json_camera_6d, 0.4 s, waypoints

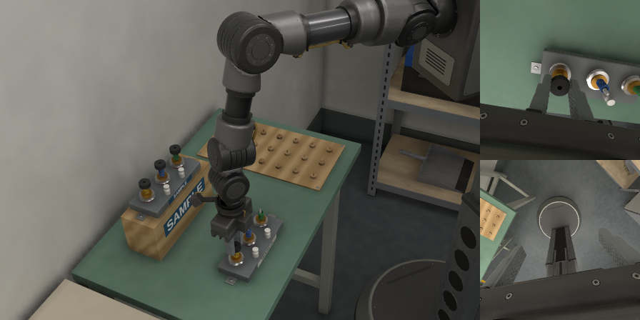R 590 -497 1556, 5 77 64, 93 -28 26, 110. L -14 204 1400, 5 76 64, 50 -58 64, 26. Base. Camera 1125, -5 -77 -64
{"right": {"position": [0.590, -0.497, 1.556], "rotation": [-0.374, -0.580, 0.724, 0.926, -0.277, 0.256], "gripper": 0.110}, "left": {"position": [-0.014, 0.204, 1.400], "rotation": [-0.862, -0.291, 0.416, 0.505, -0.576, 0.643], "gripper": 0.026}, "base": [0.000, 0.000, 0.000]}

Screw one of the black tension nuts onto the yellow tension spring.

{"right": {"position": [0.589, -0.497, 1.555], "rotation": [-0.374, -0.580, 0.724, 0.926, -0.278, 0.256], "gripper": 0.110}, "left": {"position": [-0.012, 0.204, 1.401], "rotation": [-0.156, -0.629, 0.761, 0.986, -0.140, 0.087], "gripper": 0.017}, "base": [0.000, 0.000, 0.000]}
